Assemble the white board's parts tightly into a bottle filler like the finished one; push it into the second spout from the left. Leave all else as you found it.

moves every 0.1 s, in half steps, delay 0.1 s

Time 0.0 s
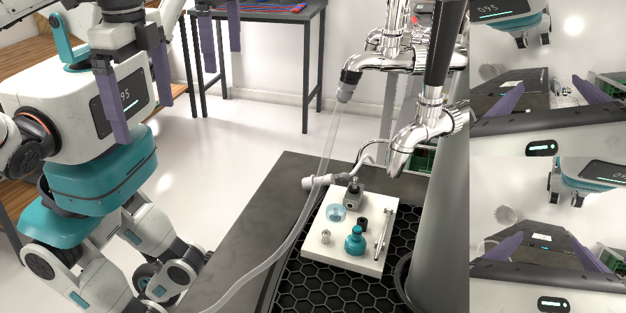C532 R455581410500600500540500592128e392535374 L488579475500600500539500592128e473533546

hold
R500496500 L500496500
R500488500e500488500 L500488500e500488500
R500476500e500474500 L500476500e500474500
R500464500e500464500 L500464500e500464500
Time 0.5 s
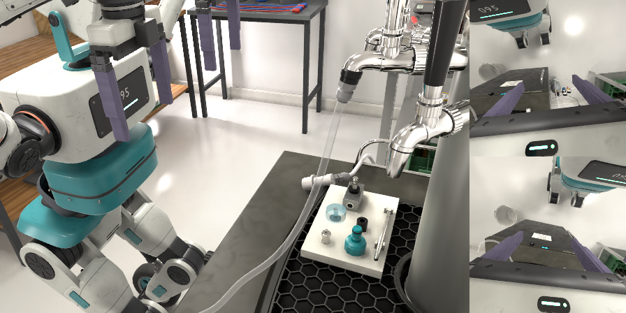C532 R455579410500600500540500592128e392534374 L488577475500600500539500592128e473532546

R500456500e501460502 L500456500e499460498
R500450500e502458504 L500450500e498458496
R500454500e501460502 L500454500e499460498
R500460500e500460500 L500460500e500460500
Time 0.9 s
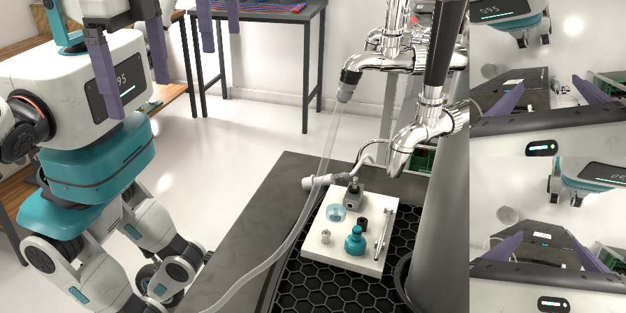C532 R455568410500600500540500592128e392525375 L488567475500600500539500592128e473523545

R500462500e500460500 L500462500e500460500
R500464500e499460498 L500462500e501460502
R500458500e500460500 L500458500e500460500
R500460500e500460500 L500460500e500460500
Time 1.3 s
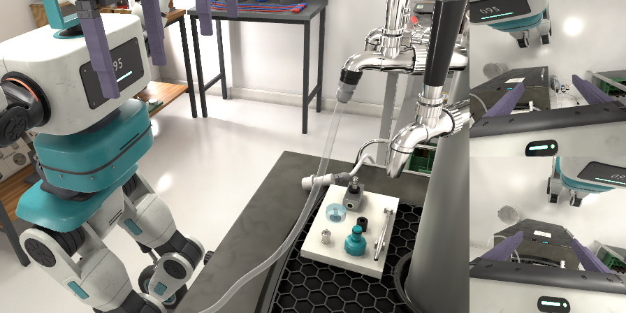C532 R455560410500600500540500592128e392516375 L488558475500600500539500592128e473514545

R500462500e500460500 L500462500e500460500
R500462500e499460498 L500462500e500460500
R500458500e500460500 L500460500e500460500
R500462500e500460500 L500462500e500460500
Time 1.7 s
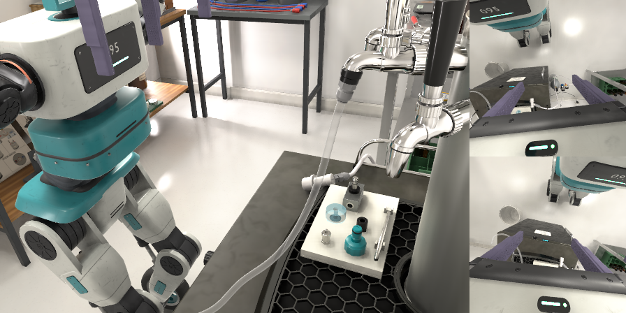C532 R455551410500600500540500592128e392508375 L488549475500600500539500592128e473505545

R500462500e500460500 L500460500e500460500
R500460500e500460500 L500460500e500460500
R500460500e500460500 L500462500e500460500
R500468500e498462496 L500470500e502462504
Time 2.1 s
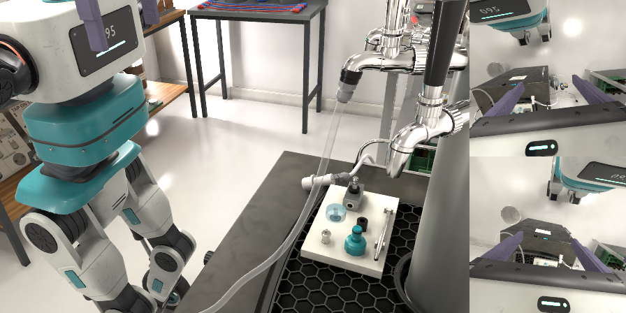C532 R455542410500600500540500592128e392499375 L488540475500600500539500592128e473496545

R500482500e498472496 L500480500e502470504
Le501488502
hold
hold
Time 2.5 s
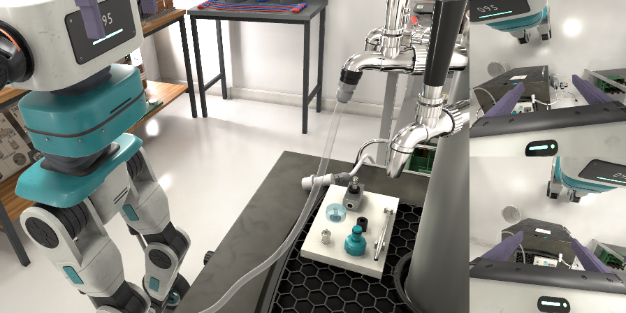C532 R455539410500600500540500592128e392493374 L488537475500600500539500592128e473490546

hold
hold
R500498500 B502500494
B507500480
L501500497 B512500465
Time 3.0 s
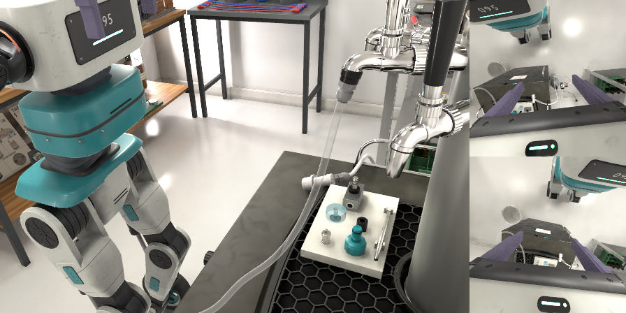C532 R454538409500600500540500592128e392493374 L488537475500600500540500592128e473490545

B513499459
B511499466
B506500483
B509500497
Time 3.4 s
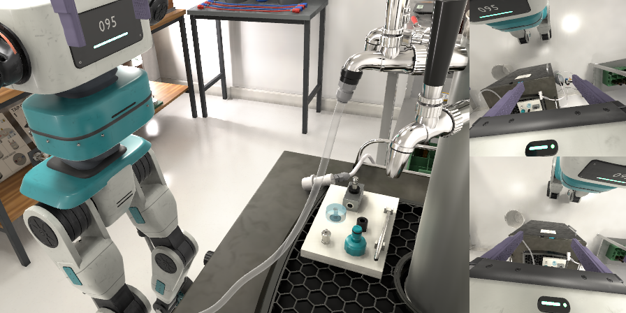C532 R451539400500600500550500587128e385493373 L492537462500600500550500587128e484490534

B521500502
L504502499 B537500501
B548500500
B553500500
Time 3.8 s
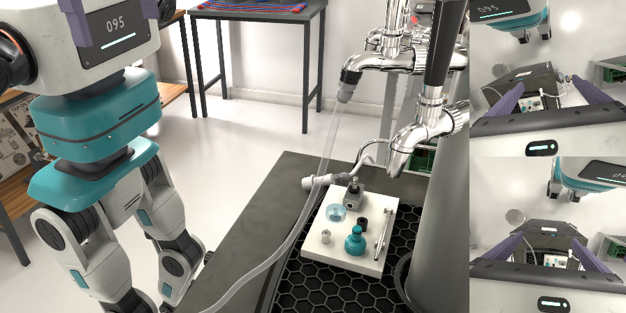C532 R458538397501600500550500586128e392493368 L499537458500600500550500587128e492490529

B550500500
B541500500
B527500500
B511500500
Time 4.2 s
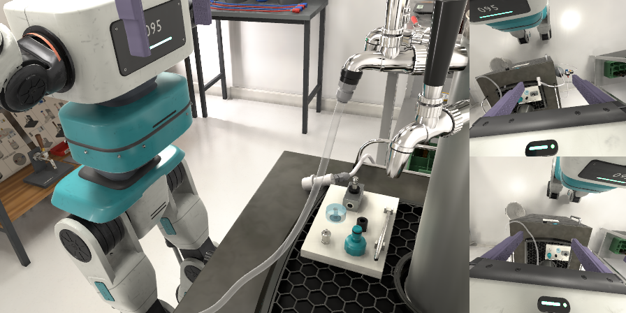C532 R478539385500600500550500586128e411493358 L519537446500600500550500587128e511490518

hold
hold
R510520508498516501460 L506518508499496496460 B501500500
R529546514497534502460e526498506 L519542513498494494460e518518526
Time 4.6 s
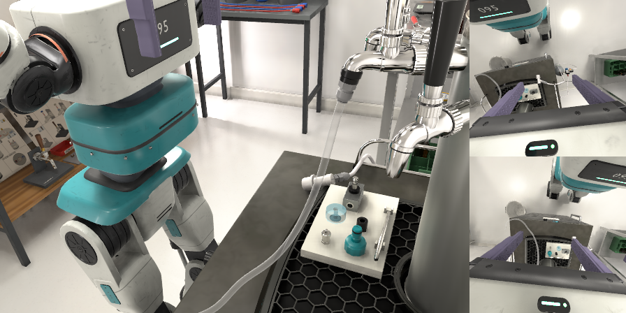C532 R479538384500600500550500587128e413493356 L520537445500600500550500587128e513490517

R543566524492548503460e542496512 L530562523497490492460e529530538
R548576530490560502500e557496516 L532572529496488488500
R551586535487568499460e568496524 L531582534496486483460
R557594536488572496462e570492541 L535590536496486483460e529544553
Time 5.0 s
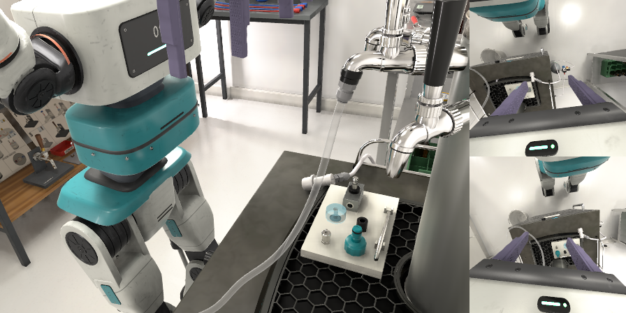C532 R488552389497600495577506564090e423492359 L526549450507600499544498590096e518495525

R558596535488574496500e579500543 L540594536494486485460e534554552
R560596537488574496500e585508545 L541594537493484486474e521546548
R558596538485574493500 L538592537494484485500e512538545
R558594535484572491500 L535590536493486483500e513542540
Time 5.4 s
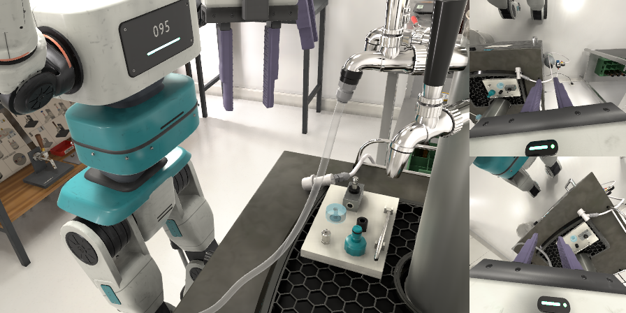C532 R500573397493599487599509512052e441492369 L534570458519598496533498594031e524505536

R566592532486566490500 L533582533493488486500e519552538
R576586522489558491500e587548554 L529570528494490487500e521552530
R592568502493536493500e586574518 L522554521496492491500
R602552485497516495500e581594490 L515538514495494493500
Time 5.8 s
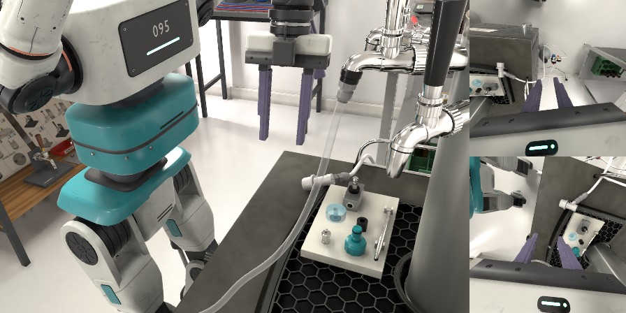C532 R515593403490597480592502462052e460498384 L542588465531595493523499597031e527516544

R601540476e570596488 L507520507498496497500
R591532476e557590497
R571524480e541576503
R552518483e528558505
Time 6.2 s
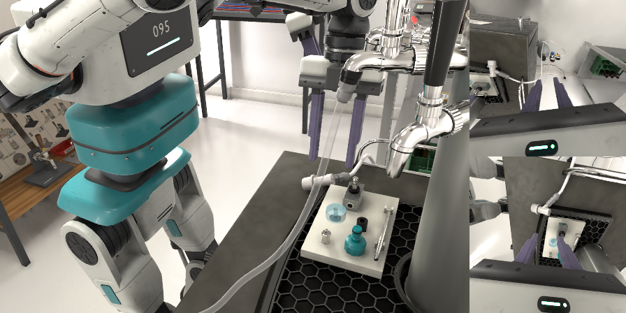C532 R536603400489597480589501455052e476519384 L544594467534594492520501598031e528519546

R529508489e515530504
Re503506500
hold
hold
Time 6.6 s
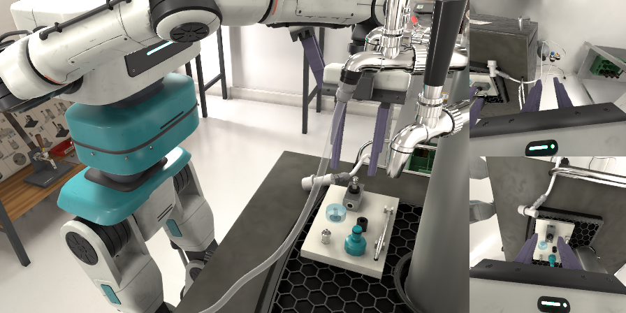C532 R543605398490597480590500455052e480527385 L544593467534594493520501598031e528519546

hold
hold
R503518493
R505536487
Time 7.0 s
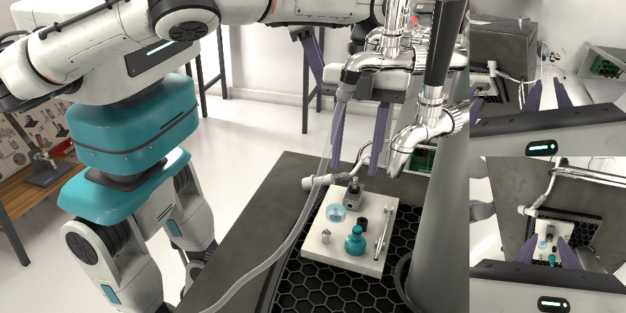C532 R543605397490597480590500456052e480527385 L544593467534594493520501598031e528519546

R504548485
R501550487
R498542490
R497530492
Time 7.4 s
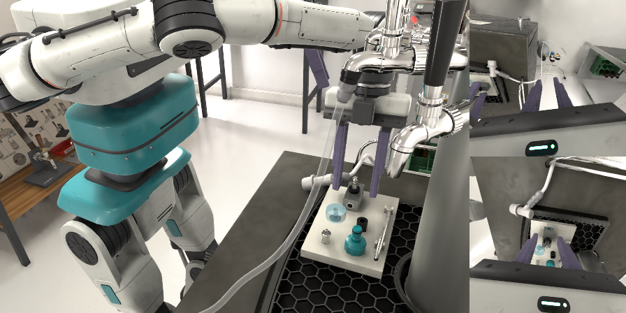C532 R543616394490597480590500456052e481532383 L544593467534594493520501598031e528519546

R498516497
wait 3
R500500500500500500460
R500500500500500500460
R500500500500500500460
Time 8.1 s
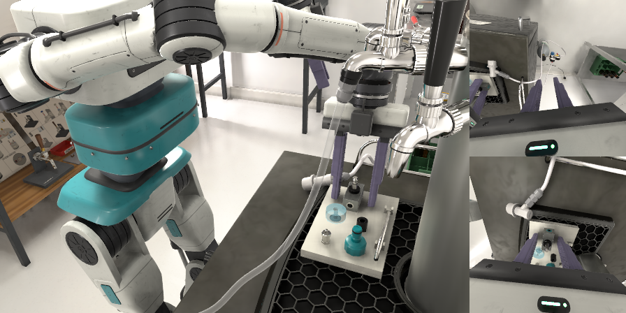C532 R543619394490597480590500456052e482533382 L544593467534594493520501598031e528519546

hold
R500500500500500500460
R500500500500500500474
hold
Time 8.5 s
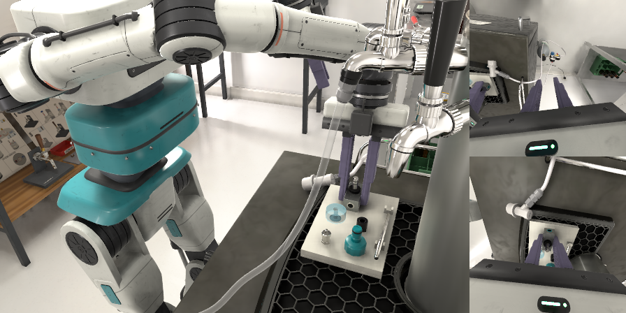C532 R543619394490597480590500456026e482533382 L544593467534594493520501598031e528519546

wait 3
R500474500
R494448502
R469436507
R437436515 L499500496
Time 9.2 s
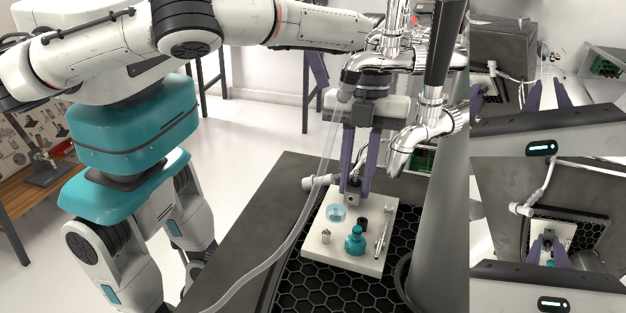C532 R543613394490597480590499456026e481530381 L544594467534594493520501598031e528519546

R413444519 L497502478500502500500
R394458520501500502500e440430459 L494506456
R387466516510500500500e428440443 L490508434502504499500
R389470504522500500500e414460419 L485510415500508500500
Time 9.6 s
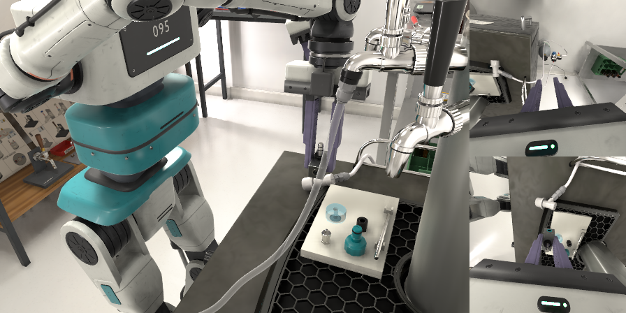C532 R525601398492597479590498456026e469515373 L543594462533594492521500598031e530516540

R408480484542500497500e396498382 L483512402500508500500
R428490467560500495500e377540359 L485514394500508500500
R440494456568500492500 L484514389498510501500
R444494454568500489500 L482512391497510500500
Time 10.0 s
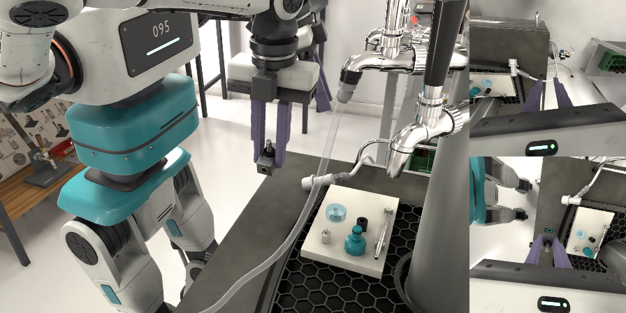C532 R505597395495600508590508457026e447513349 L540597442533594492526499596031e534510517

R446490454567500488500 L483512392497508500500
R448488456564500487500 L485514391499508498500e490508398
R452488455558500489500 L488514392499508498500e485512401
R457488459551500489500 L493514392497508500500e484522407
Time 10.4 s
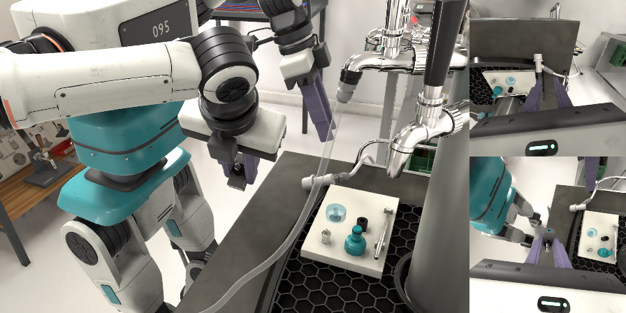C532 R493595385504583556592519465026e417535329 L536600417533594489532499595031e533512493

R467490470540498491500 L502518394e482532410
R477492477530498494500 L510520395e478540413
R489494488515500497500 L513518403e475540422
R496498498 L513514418
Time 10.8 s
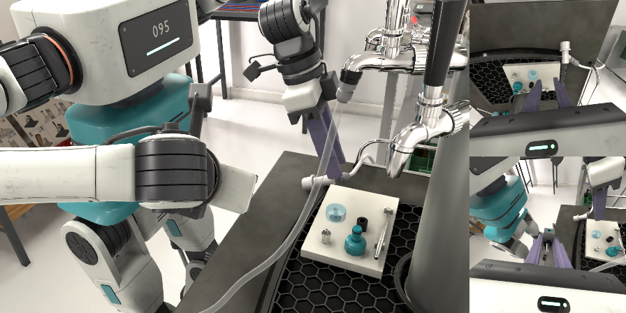C532 R485592377509560579593523472026e404545327 L536604393532594488535500594031e529518472

L511510439
R500500500 L508508455
L507504475
hold
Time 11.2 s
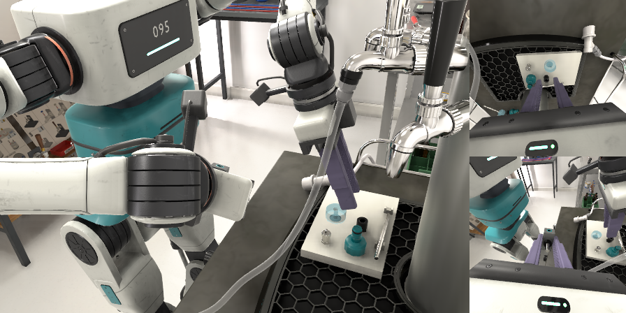C532 R484592377510559580593523472026e403546327 L537607379532594488535500593031e524526460

hold
hold
hold
hold
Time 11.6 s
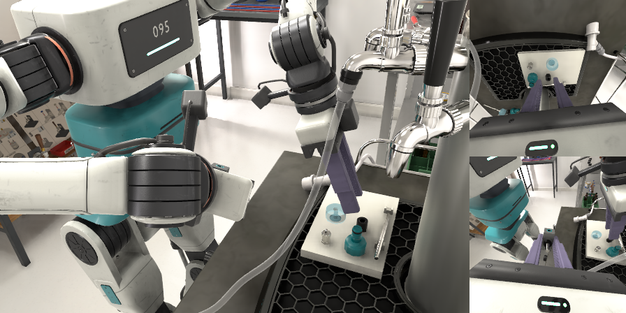C532 R484592377510559580593523472026e403546327 L538607378532594487536500593031e524526459

hold
L503500500
hold
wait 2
L506514498
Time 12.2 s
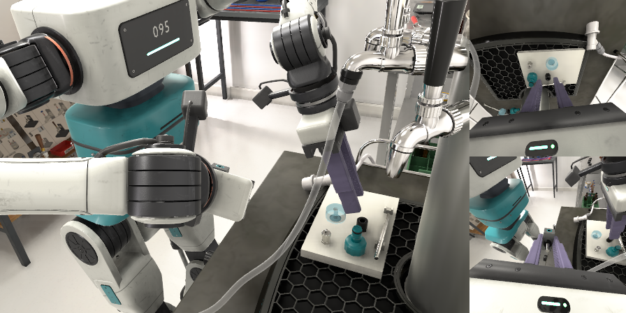C532 R484592377510559580593523472026e403546327 L538607378532594487536500593031e524526459

L512530496
L515542494503500500500
L515544494
L511536495
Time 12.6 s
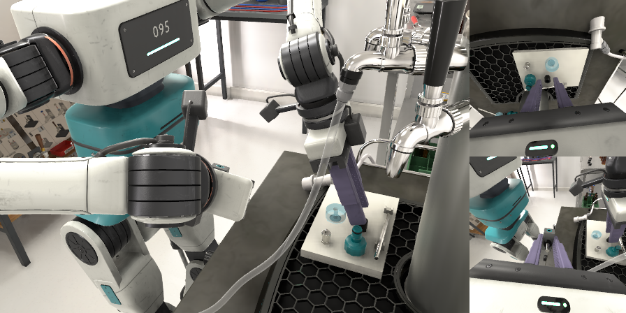C532 R485592377510559580593523472026e403546327 L541614377532594489535499593031e525530458

L508524497e499508496
L504512499
hold
hold
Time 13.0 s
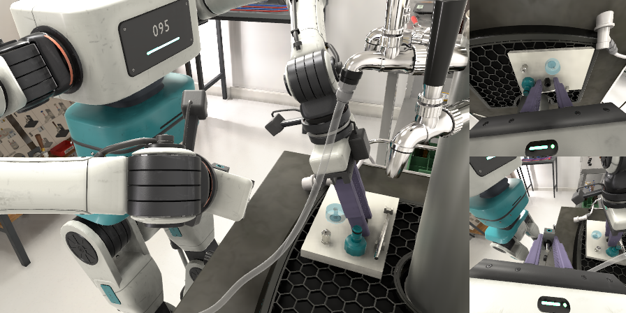C532 R484592377510559580593523472026e403545327 L543618377532594488536499593031e525533456

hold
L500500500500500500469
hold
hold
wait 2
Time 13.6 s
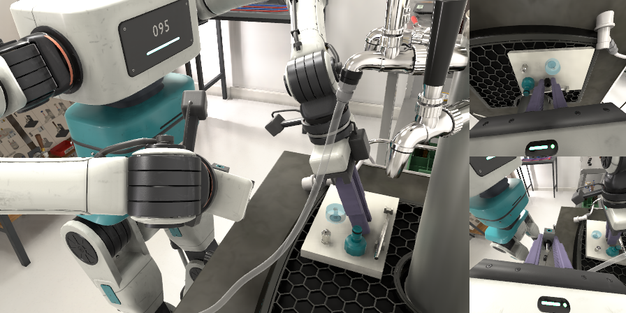C532 R484592377510559580593523472026e403545327 L543619376532594488536499593018e525534456

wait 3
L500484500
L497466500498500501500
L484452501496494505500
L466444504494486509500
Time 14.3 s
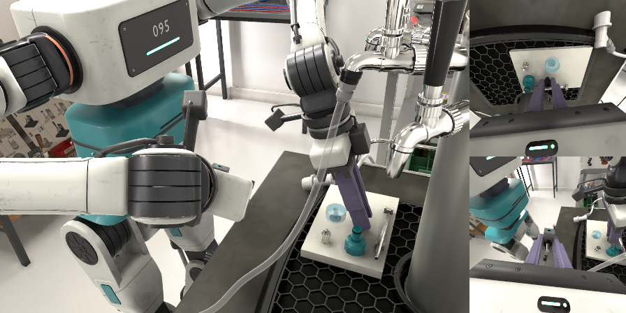C532 R484592377510559580593523472026e403545327 L542615376532594488536500593018e525532457

L441438507490476514500
L421438509489466520500e489456515
L409438510487462524500e486456512
L405438510488460525500e489460515
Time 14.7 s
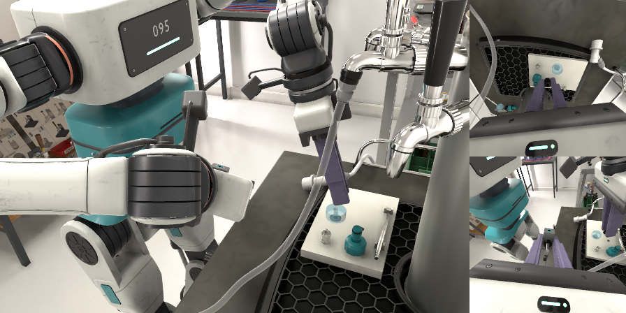C532 R485592377510559580593523472026e403546327 L530602378525596486518510598018e524524460

L408438511489458527500e488464514
L408440511491458526500e485466513
L406440509494460526500e484468511
L409442510494462526500e484470509
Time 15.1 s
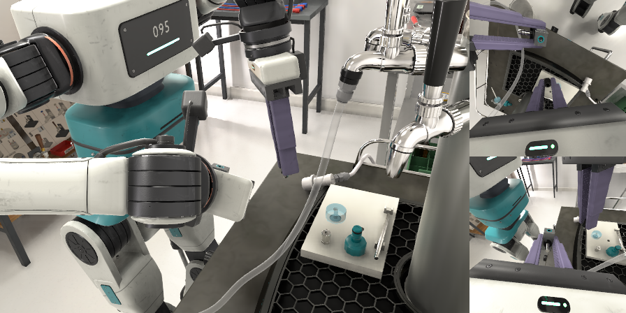C532 R485592377510559580593523472026e403546327 L510588380511598483484519597017e521515464

L419454506496466522500e483476504
L430472500497472519500e484484499
L452498494498484511500
L476518490499494506500
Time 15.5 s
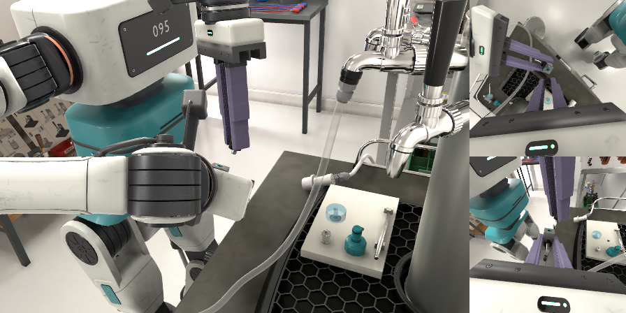C532 R484592377510559580593523472026e403546327 L492578381500598481457517588017e517509465

L491516494
L499506498
hold
hold
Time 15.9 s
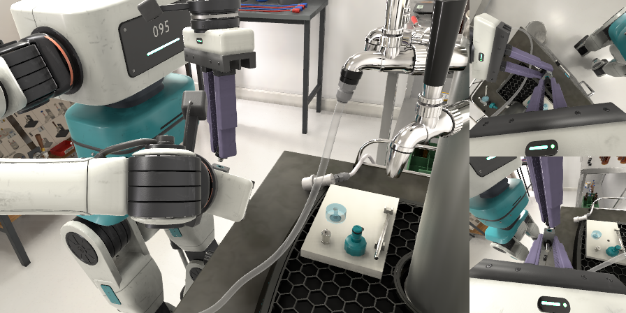C532 R485592377510559580593523472026e403546327 L488581380498598480454516587017e516510463

L502506499
L500510497499500498500
L500510497
L499508498
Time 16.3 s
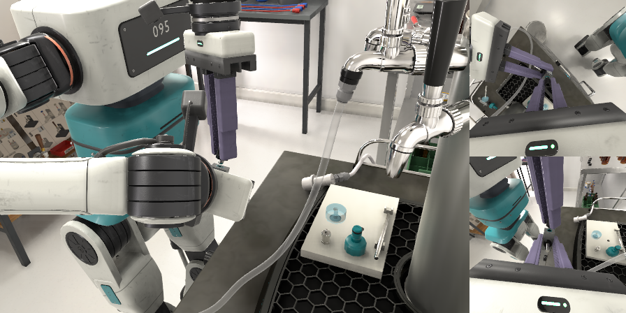C532 R485592377510559580593523472026e403546327 L488582379498598480454517587017e516510463

L498508497
L498508497
hold
hold
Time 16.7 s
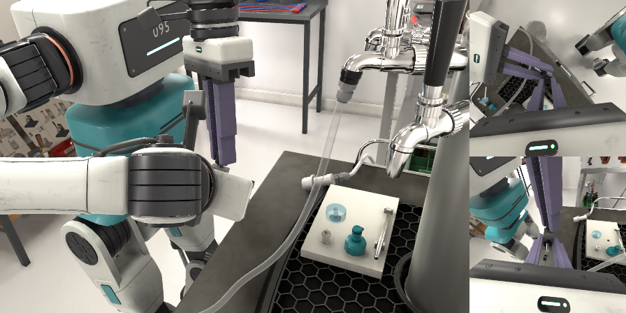C532 R484592377510559580593523472026e403546327 L488583379498598480454517587017e516511462

hold
L500502497487536485500
L500502497473572472500
L500502497470586467500e534498542
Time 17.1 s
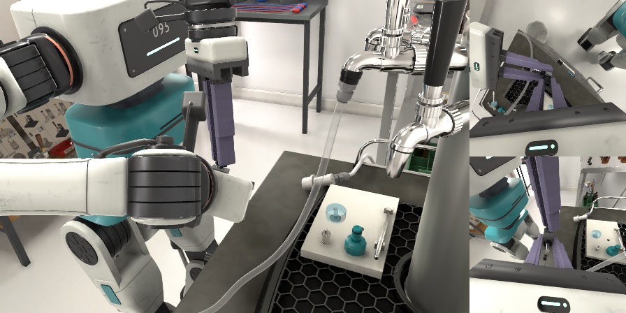C532 R484592376510559580593523472026e403546327 L488583378501596473473526593017e517511464

L500502497470588467500
L499502496470586467500
L498502497471586469500e547526543
L498502497471588469500
